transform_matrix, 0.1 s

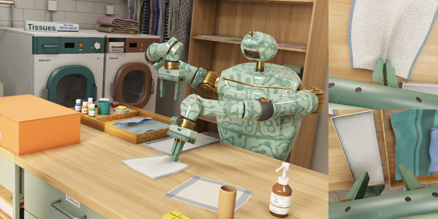R 410 -298 196, 0 0 -100, -13 -99 0, 66. L 655 -123 19, 34 -11 -93, -33 -94 -1, 5. Base. Camera 1981 562 545, -85 -48 -22, -50 86 8
right matrix: 0.991 -0.134 0.004 0.410 -0.134 -0.991 0.001 -0.298 0.004 -0.001 -1.000 0.196; gripper: 0.066
left matrix: 0.880 -0.333 0.339 0.655 -0.314 -0.943 -0.113 -0.123 0.357 -0.007 -0.934 0.019; gripper: 0.005
base: 0.000 0.000 0.000

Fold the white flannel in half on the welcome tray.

right matrix: 0.991 -0.134 0.004 0.412 -0.134 -0.991 0.001 -0.296 0.004 -0.001 -1.000 0.194
left matrix: 0.880 -0.341 0.330 0.655 -0.320 -0.940 -0.120 -0.122 0.351 0.000 -0.936 0.019; gripper: 0.002
